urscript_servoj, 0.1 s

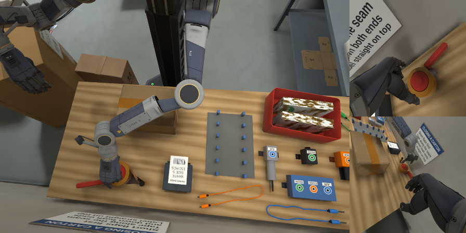R joints 72 64 -50 104 -92 100 153, 419 -301 315, 0 0 -100, 64 76 0, 44, tips 15 17 124, 21 76 125, 4 76 125, -12 77 121, -27 79 110. L joints 2 71 -86 50 39 -62 66, 663 5 116, 0 0 -100, -99 -12 0, 72, tips 15 12 123, 15 -106 124, 6 -44 76, -11 -41 69, -22 -38 62. Torso joints 642. Base. Camera 622 299 926, -30 -14 -94, -27 96 -5
servoj([1.2612, 1.1114, -0.8749, 1.8215, -1.5996, 1.7393, 2.6753]) # right
rq_move(139) # right
set_thumb([0.015, 0.017, 0.124]) # right
set_index([0.021, 0.076, 0.125]) # right
set_middle([0.004, 0.076, 0.125]) # right
set_ring([-0.012, 0.077, 0.121]) # right
set_little([-0.027, 0.079, 0.110]) # right
servoj([0.0432, 1.2411, -1.4968, 0.8774, 0.6733, -1.0900, 1.1591]) # left
rq_move(64) # left
set_thumb([0.015, 0.012, 0.123]) # left
set_index([0.015, -0.106, 0.124]) # left
set_middle([0.006, -0.044, 0.076]) # left
set_ring([-0.011, -0.041, 0.069]) # left
set_little([-0.022, -0.038, 0.062]) # left
set_torso([0.642])
set_base([0.000, 0.000, 0.0000])

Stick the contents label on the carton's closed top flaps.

servoj([1.2606, 1.1118, -0.8749, 1.8230, -1.5996, 1.7392, 2.6770]) # right
rq_move(138) # right
set_index([0.021, 0.075, 0.125]) # right
servoj([0.0875, 1.2341, -1.4821, 0.9259, 0.6837, -1.1171, 1.1781]) # left
rq_move(117) # left
set_thumb([0.015, -0.006, 0.125]) # left
set_index([0.015, -0.095, 0.126]) # left
set_middle([0.006, -0.044, 0.074]) # left
set_ring([-0.010, -0.040, 0.067]) # left
set_little([-0.021, -0.039, 0.059]) # left
set_base([0.000, 0.000, -0.0001])
